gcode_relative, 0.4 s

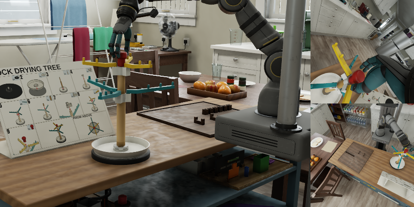R 392 388 331, 0 0 -100, -34 94 0, 48, tips 12 9 105, 18 70 106, 3 70 106. Base. Camera -714 1361 495, 68 -70 -21, -71 -70 2

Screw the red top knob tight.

G91 G1 X0.0 Y0.0 Z0.0 A0.0 B0.0 C-0.4 S35.4
M100 (thumb) -0.1 6.5 0.0
M100 (index) 0.0 -6.1 -0.1
M100 (middle) 0.0 -7.2 -0.1
